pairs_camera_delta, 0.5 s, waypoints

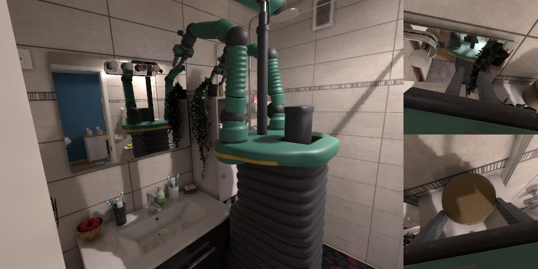R 105 -382 1400, -30 74 61, 80 -15 58, 108. L -156 -438 1142, -43 34 83, 85 -14 50, 30. Base. Camera 694, -5 -98 -18

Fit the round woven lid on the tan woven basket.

R: position x=+1 y=+0 z=-2 rotation rx=-0.4 ry=+0.1 rz=-0.3 grip=+2 | L: position x=-1 y=+0 z=+1 | base forward=+0 left=+0 turn_left=+0.0
